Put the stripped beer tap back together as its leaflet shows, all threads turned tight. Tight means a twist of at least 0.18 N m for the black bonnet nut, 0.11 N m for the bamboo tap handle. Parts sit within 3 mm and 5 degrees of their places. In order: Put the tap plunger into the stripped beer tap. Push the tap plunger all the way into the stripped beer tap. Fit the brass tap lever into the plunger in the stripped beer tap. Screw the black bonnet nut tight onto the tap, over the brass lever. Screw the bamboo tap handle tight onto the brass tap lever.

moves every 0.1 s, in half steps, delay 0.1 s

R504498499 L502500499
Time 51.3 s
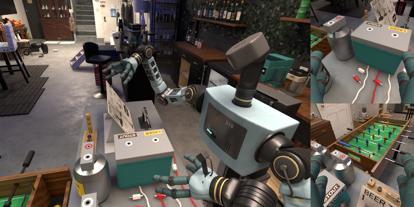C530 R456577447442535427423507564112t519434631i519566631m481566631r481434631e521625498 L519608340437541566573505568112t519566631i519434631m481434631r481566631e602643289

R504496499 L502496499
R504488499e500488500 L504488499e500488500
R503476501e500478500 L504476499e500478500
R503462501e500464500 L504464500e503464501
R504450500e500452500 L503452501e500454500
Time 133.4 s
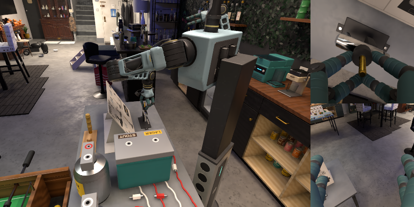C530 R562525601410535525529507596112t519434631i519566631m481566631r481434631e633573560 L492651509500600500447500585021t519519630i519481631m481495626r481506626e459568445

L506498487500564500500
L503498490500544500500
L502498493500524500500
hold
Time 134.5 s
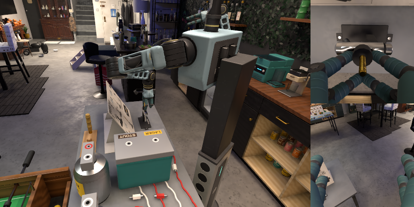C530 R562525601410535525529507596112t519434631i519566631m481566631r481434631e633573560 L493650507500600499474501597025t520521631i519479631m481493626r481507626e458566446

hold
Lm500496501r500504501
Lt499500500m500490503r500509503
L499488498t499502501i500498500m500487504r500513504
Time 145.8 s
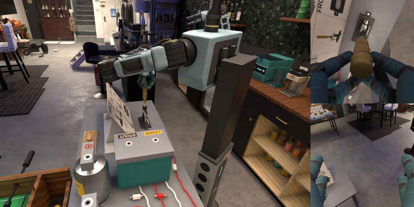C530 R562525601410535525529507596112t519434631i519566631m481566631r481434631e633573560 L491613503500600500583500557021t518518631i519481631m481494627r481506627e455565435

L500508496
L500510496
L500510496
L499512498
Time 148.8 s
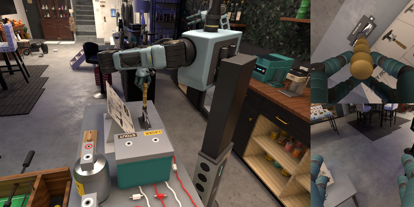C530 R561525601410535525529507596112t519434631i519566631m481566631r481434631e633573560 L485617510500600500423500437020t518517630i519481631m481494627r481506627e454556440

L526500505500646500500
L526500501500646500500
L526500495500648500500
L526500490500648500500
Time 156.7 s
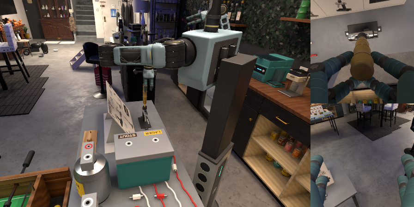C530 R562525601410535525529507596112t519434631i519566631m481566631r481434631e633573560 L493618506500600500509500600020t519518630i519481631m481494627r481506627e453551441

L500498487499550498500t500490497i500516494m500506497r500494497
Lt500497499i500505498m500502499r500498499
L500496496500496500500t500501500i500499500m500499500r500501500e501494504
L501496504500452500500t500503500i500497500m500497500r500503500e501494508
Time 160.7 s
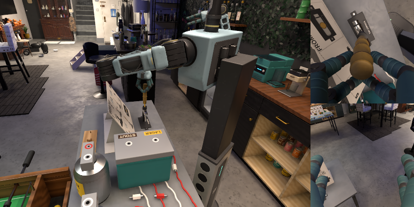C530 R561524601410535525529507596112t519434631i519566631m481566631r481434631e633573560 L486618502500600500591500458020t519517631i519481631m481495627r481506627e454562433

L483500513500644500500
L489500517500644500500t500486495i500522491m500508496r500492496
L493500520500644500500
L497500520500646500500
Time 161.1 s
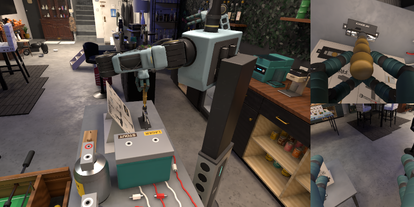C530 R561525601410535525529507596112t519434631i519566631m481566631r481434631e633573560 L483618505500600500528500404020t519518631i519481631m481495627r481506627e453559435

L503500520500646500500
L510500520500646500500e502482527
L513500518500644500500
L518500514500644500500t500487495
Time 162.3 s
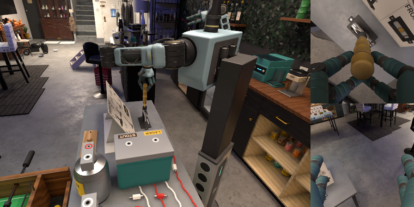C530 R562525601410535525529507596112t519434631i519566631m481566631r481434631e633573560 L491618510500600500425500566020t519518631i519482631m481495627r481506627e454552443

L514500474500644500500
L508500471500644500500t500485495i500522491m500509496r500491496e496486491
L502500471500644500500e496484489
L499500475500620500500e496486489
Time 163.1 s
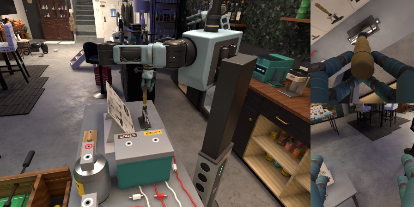C530 R562525601410535525529507596112t519434631i519566631m481566631r481434631e633573560 L493618505500600500533500594022t519519632i519481631m481494628r481507628e453549440

L501498508500430500500t500504499i500496499m500496500r500504500
L501498515500388500500t500506500i500494500m500488502r500510502
L498498518500366500500t500506500i500496500m500487503r500512503e507512519
L494500519500358500500t500501500i500498500m500488503r500511503e506510517
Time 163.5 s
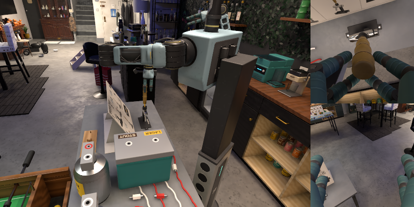C530 R562525601410535525529507596112t519434631i519566631m481566631r481434631e633573560 L493617507500600500480500598033t519525631i519476631m481485629r481515629e453551442

L489500517500356500500m500492502r500508502e504508511
L484500515500356500500m500495501e501508504
L480498510502356499500
L479498506500356500500m500498500
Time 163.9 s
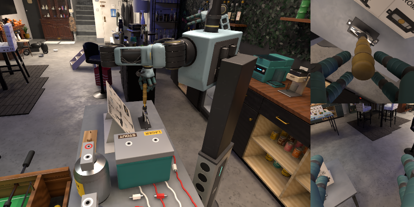C530 R562525601410535525529507596112t519434631i519566631m481566631r481434631e633573561 L490618510500600500413500549033t519524631i519476631m481477631r481523631e454553443

L478500500500356500500r500501500
L477500496500356500500
L478500491501356502500
L481498488501358502500e498508484
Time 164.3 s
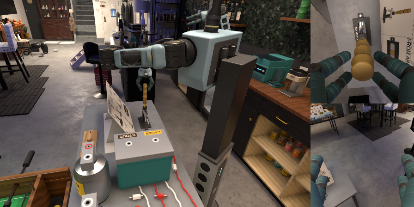C530 R562525601410535525529507596112t519434631i519566631m481566631r481434631e633573561 L487618510500600500406500467032t519524631i519476631m481476631r481524631e454555441

L483500483500358500500e497506482
L486500480500356500500e497506480
L489500476500356500500e496508478
L493498475500356500500
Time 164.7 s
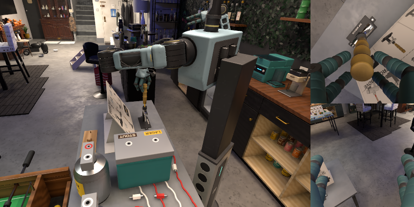C530 R562525601410535525529507596112t519434631i519566631m481566631r481434631e633573560 L484618508500600500463500407032t519524631i519476631m481476631r481524631e453556438

L499498475500356500500
L505500474500356500500
L508500476500356500500
L513500478500358500500
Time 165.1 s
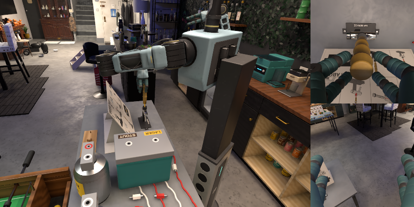C530 R562525601410535525529507596112t519434631i519566631m481566631r481434631e633573560 L484618504500600500546500411032t519524631i519476631m481476631r481524631e453559434

L516500479500358500500e503514490
L520500484500356500500e504516494
L521500488500356500500e504514500
L519500493500382500500t500490500i500510500m500510500r500495500
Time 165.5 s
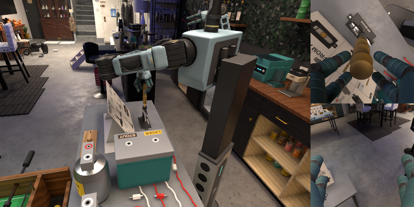C530 R562525601410535525529507596112t519434631i519566631m481566631r481434631e633573560 L487618502500600500597500476032t519524631i519476631m481476631r481524631e454562433

L511500496500428500500
L506502498500468500500t500495500i500505500m500505500r500495500
Lt500500499i500500499m500504500r500495500
Lr500495500
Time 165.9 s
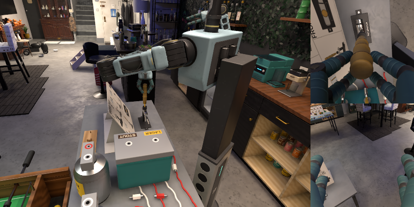C530 R562525601410535525529507596112t519434631i519566631m481566631r481434631e633573560 L489618501500600500600500508024t519519632i519479632m481484631r481518631e454563433

Lt500494498i500508497m500505498r500496498
Lt500488497i500517495m500512495r500489495
Lt500484494i500523491m500518491r500483492
L499498496500508500500t500484494i500524491m500516492r500485493
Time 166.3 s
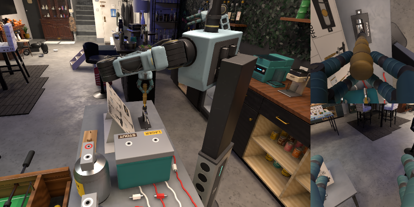C530 R562525601410535525529507596112t519434631i519566631m481566631r481434631e633573560 L489618501500600500600500508021t519517631i519480631m481495627r481508627e454564433

L492498496500548500500m500510495
L485498499500592500500m500509496r500491496
L480500503500626500500
L479500508502640499500
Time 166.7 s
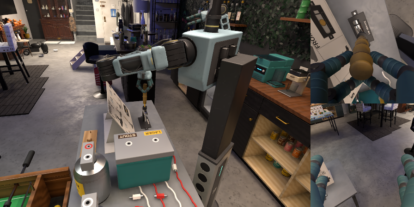C530 R561525601410535525529507596112t519434631i519566631m481566631r481434631e633573560 L487618502500600499594500465020t519517631i519481631m481496627r481507627e454562433

L481500511502644499500e496480508
L486500514500644500500e496476512
L490500519500644500500
L495500521500644500500
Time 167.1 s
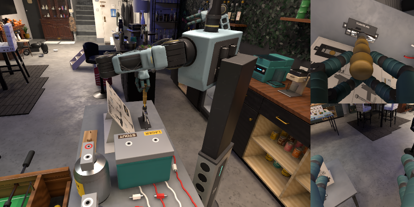C530 R561525601410535525529507596112t519434631i519566631m481566631r481434631e633573560 L484618504500600500536500407020t519517631i519481631m481496627r481507627e453559434

L501498521500646500500
L508500521500646500500
L511500519500644500500e502484527
L517500517500644500500
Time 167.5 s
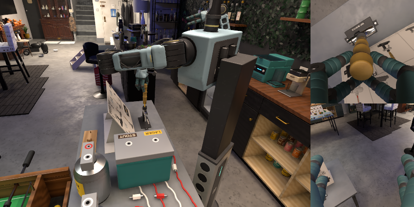C530 R561525601410535525529507596112t519434631i519566631m481566631r481434631e633573560 L484618509500600500452500412020t518517631i519481631m481496627r481507627e453557439

L519500512500644500500
L524500508500646500500
L527500503500646500500
L527500498500644500500e501486515
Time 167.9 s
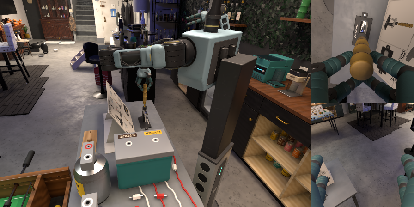C530 R561525601410535525529507596112t519434631i519566631m481566631r481434631e633573560 L487618511500600500402500479020t518517631i519481631m481496627r481507627e454555442

L527500492500644500500
L525500486500644500500
L523500483500646500500
L519500478499644498500
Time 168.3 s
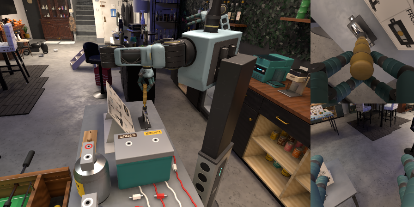C530 R562525601410535525529507596112t519434631i519566631m481566631r481434631e633573561 L491618510500600500420500560020t518518631i519481631m481496627r481507627e454553444

L516500475499644498500e495484493
L511500472500644500500
L506500470500644500500
L500500472500636500500
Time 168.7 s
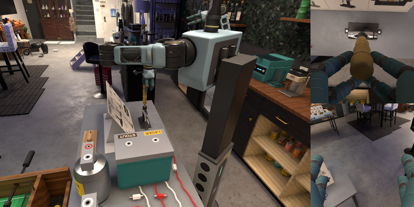C530 R562525601410535525529507596112t519434631i519566631m481566631r481434631e633573561 L493618507500600500493500600020t519518631i519481631m481496627r481507627e453550442

L498500477500598500500
Lt500489496i500517494m500506497r500493497
L499498492500518500500t500496499i500506498m500502499r500498499
L500496496500496500500t500501500i500499500m500499500r500501500
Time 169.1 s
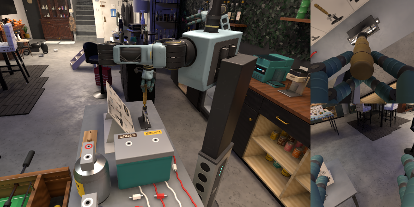C530 R562525601410535525529507596112t519434631i519566631m481566631r481434631e633573561 L493618505500600500535500594021t519519631i519481631m481495627r481508627e453550440

L501496504500452500500t500503500i500496500m500497500r500503500
L502498512500406500500t500504500i500495500m500495500r500505500
L500500517500374500500t500505500i500494500m500487502r500510502e507510519
L496500518500362500500i500498500m500486503r500511503e506508517
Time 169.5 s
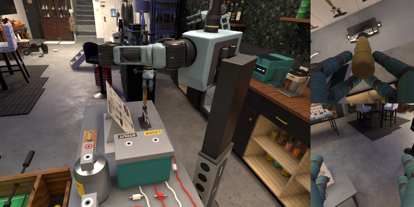C530 R562525601410535525529507596112t519434631i519566631m481566631r481434631e633573561 L493618506500600500493500600031t519523631i519476631m481489628r481513628e453551442

L492498518500358500500t500501500m500488503r500510503e505508513
L489500515500358500500e503508507
L483500513500358500500m500496501r500504501
L480500510500356500500m500497501
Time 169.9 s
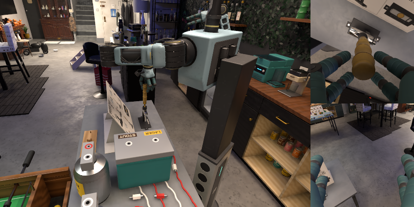C530 R562525601410535525529507596112t519434631i519566631m481566631r481434631e633573560 L491618510500600500421500561033t519525631i519475631m481478631r481522631e454552444

L479498506501356502500
L478498500501356502500r500501500
L478498493501358502500
L479500489502358499500e497510482
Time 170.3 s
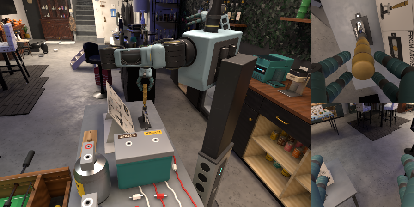C530 R562525601410535525529507596112t519434631i519566631m481566631r481434631e633573560 L487618511500600500402500481033t519525631i519476631m481476631r481523631e454555442

L479500484502358499500e497508480
L482500481500356500500e497508480
L487500477500356500500e497508480
L492500478500356500500
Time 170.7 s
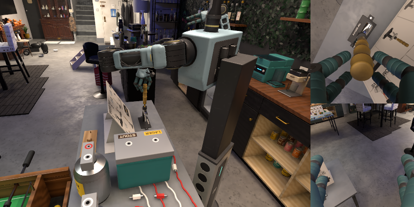C530 R562525601410535525529507596112t519434631i519566631m481566631r481434631e633573560 L484618508500600500450500413033t519525631i519476631m481476631r481524631e453556439

L495498476500358500500
L499498475500358500500
L505500474500358500500
L510500475500356500500e500512483
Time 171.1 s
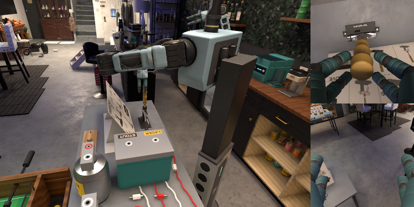C530 R562525601410535525529507596112t519434631i519566631m481566631r481434631e633573560 L484618505500600500532500405033t519525631i519476631m481476631r481524631e453559435

L515500477500356500500
L516500481500356500500
L520500486500358500500
L520498490500366500500t500494500i500506500m500506500r500495500
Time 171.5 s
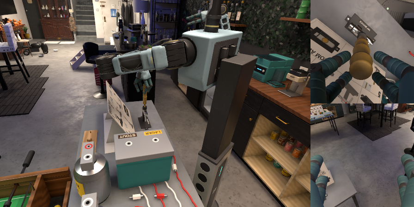C530 R562525601410535525529507596112t519434631i519566631m481566631r481434631e633573560 L486618502500600500592500462033t519525631i519476631m481476631r481524631e453562433

L517500494500404500500
L509502496500448500500t500494500i500506500m500506500r500495500
L503502497t500494500i500501500m500506500r500495500
Lt500499499r500495500
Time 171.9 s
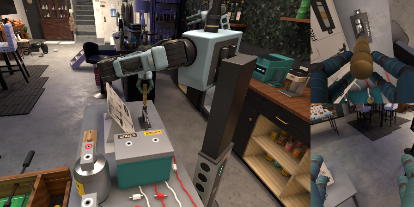C530 R562525601410535525529507596112t519434631i519566631m481566631r481434631e633573560 L488618501500600500600500503023t519519632i519479632m481483631r481518631e454564433

Lt500497498i500506498m500504498r500497499
Lt500492497i500515495m500510496r500491496
Lt500486495i500522492m500516492r500484493
Lt500485494i500523490m500517492r500484492
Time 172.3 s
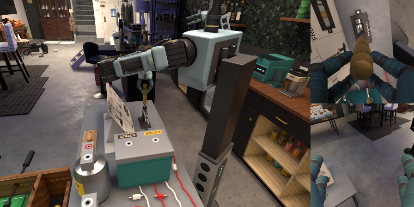C530 R562525601410535525529507596112t519434631i519566631m481566631r481434631e633573560 L488618501500600500600500503021t519518631i519481631m481493628r481509628e454564433

L497500497500526500500t500479491i500531485m500519489r500481490e496488501
L489500498500574500500t500478490i500533483m500519489r500481489
L481498501500616500500t500478490i500533482
L479498506500638500500i500534482
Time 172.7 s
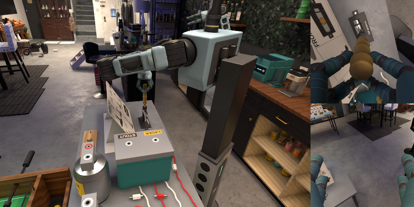C530 R562525601410535525529507596112t519434631i519566631m481566631r481434631e633573560 L487618502500600499595500469020t519517630i519481631m481496627r481506627e453562433

L481500511502646499500m500518488
L484500515502648499500e498482511
L490498519500648500500e498480518
L495498521500648500500e498478524
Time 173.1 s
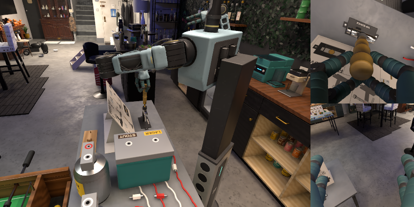C530 R561524601410535525529507596112t519434631i519566631m481566631r481434631e633573560 L484618504500600500538500408020t519517630i519481631m481496626r481506627e453559434

L500498522500650500500
L506500521500650500500
L511500519500650500500
L517500517500648500500
